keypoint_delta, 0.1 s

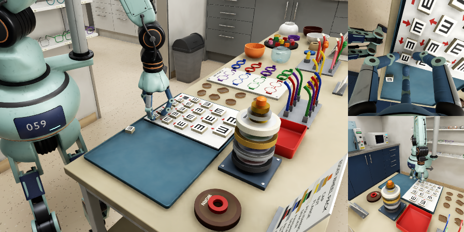R -68 450 753, 0 100 0, 67 0 -74, 34, tips 0 -25 146, 22 13 147, -21 12 147. Base. Camera 485, -1 52 85, 100 2 0

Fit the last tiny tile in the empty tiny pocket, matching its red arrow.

R500487500497500503503500497t500498500i502501500m498501500 B500500500
